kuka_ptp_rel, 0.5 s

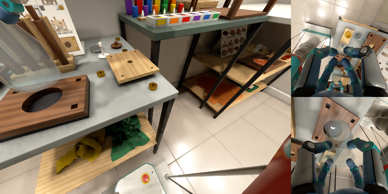R joints 95 21 -66 92 -83 86 115, 376 70 186, -8 19 -98, -91 39 15, 45, tips 0 -28 123, 29 0 122, 0 30 122, -29 0 122. L joints 75 105 -38 121 -58 106 103, 311 400 326, 0 -1 -100, 51 86 0, 21, tips 0 20 122, 14 0 121, 0 -14 121, -14 0 121. Torso joints 350. Base. Head -28 47. Camera 148 -36 199, 60 -31 -74, -46 -89 0

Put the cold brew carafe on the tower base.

R: PTP_REL {A1 -1.38, A2 -5.65, A3 -3.02, A4 -7.13, A5 -2.61, A6 -2.85, A7 -3.78}
R: GRIP(30.1)
L: PTP_REL {A1 -0.03, A2 0.03, A3 -0.01, A4 -0.01, A5 -0.01, A6 -0.03, A7 -0.06}
L: GRIP(23.4)
L: SET_thumb({thumb_x 0.0, thumb_y -2.7, thumb_z -0.2})
L: SET_index({index_x -0.3, index_y 0.0, index_z 0.2})
L: SET_middle({middle_x 0.0, middle_y 0.3, middle_z 0.2})
L: SET_ring({ring_x 0.3, ring_y 0.0, ring_z 0.2})
